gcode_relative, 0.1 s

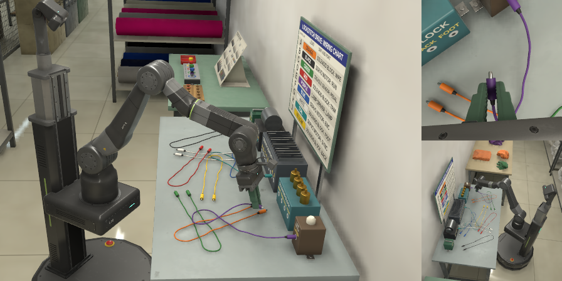R 720 13 98, 30 2 -95, 6 -100 0, 11. Base. Camera 1137 -1179 921, -40 81 -43, 88 47 5

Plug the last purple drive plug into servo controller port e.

G91 G1 X-11.6 Y23.5 Z0.2 A0.1 B0.1 C2.1 S0.4
